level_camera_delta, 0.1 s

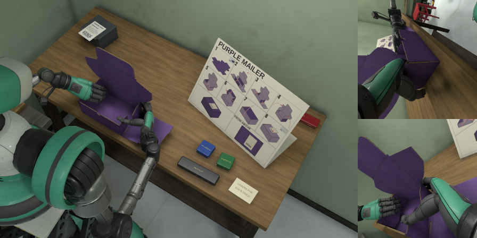R -192 1237 839, -81 17 57, 58 2 81, 96, tips 28 -10 122, 22 110 121, 4 109 122, -12 108 121, -28 105 102. L -347 1269 941, 35 79 51, -82 0 57, 51, tips 15 -14 124, 21 -82 125, 4 -79 125, -12 -80 122, -27 -82 109. Base. Camera 2103, 0 84 54, 100 0 0

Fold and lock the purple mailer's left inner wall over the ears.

R499504499501500499500t487503501i499496502m500499501r500500500l500499501 L500500501500500500499t500500500i500503500m500499500r500500500l500500500 B500500500
